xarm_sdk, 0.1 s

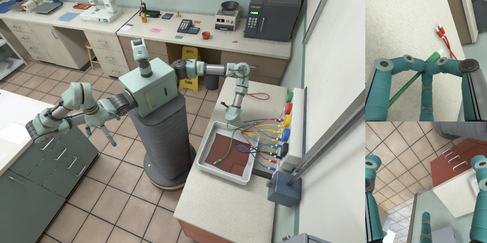R 217 -345 441, 0 0 -100, 57 82 0, 142, tips 0 -82 147, 71 41 147, -71 41 147. L 311 459 68, -50 69 -51, -30 42 86, 2, tips 0 6 129, 9 -4 133, -10 -4 133. Base. Camera 852 -349 1132, -51 33 -79, 63 77 -8
right.set_servo_cartesian([217.5, -344.7, 440.6, 179.8, 0.0, 145.1])
right.set_gripper_position(850)
right.move_thumb(0.0, -81.8, 146.7)
right.move_index(70.7, 40.8, 146.7)
right.move_middle(-70.7, 40.8, 146.7)
left.set_servo_cartesian([311.4, 459.1, 68.4, 120.9, -0.2, -144.1])
left.set_gripper_position(10)
left.move_thumb(0.0, 6.4, 129.3)
left.move_index(9.4, -3.6, 133.5)
left.move_middle(-9.5, -3.6, 133.2)
base.move(0.0, 0.0, 0.0)

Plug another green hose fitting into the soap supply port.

right.set_servo_cartesian([217.6, -344.7, 440.6, 179.8, 0.0, 145.1])
left.set_servo_cartesian([309.8, 462.3, 72.3, 121.3, 0.0, -145.1])
left.set_gripper_position(0)
left.move_thumb(0.0, 3.4, 128.0)
left.move_index(-3.4, 1.4, 124.2)
left.move_middle(2.5, 1.4, 123.8)
base.move(0.2, 0.1, 0.0)
